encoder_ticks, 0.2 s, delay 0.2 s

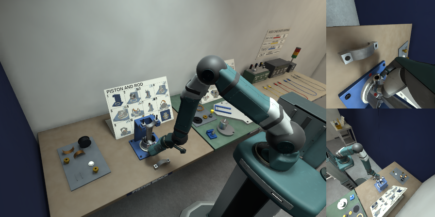R joints 56 56 122 -39 -79, 309 -429 48, -25 -70 -67, 94 0 -35, 7, tips 15 31 124, 16 61 125, 7 45 63. Torso joints 796. Base. Camera 690 140 856, -47 -64 -61, -85 52 10
2689,2681,3431,1606,1152,7,15,31,124,16,61,125,7,45,63,796,0,0,2048

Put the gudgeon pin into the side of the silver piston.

2694,2681,3416,1626,1146,0,16,47,119,18,47,120,6,45,63,796,0,0,2048
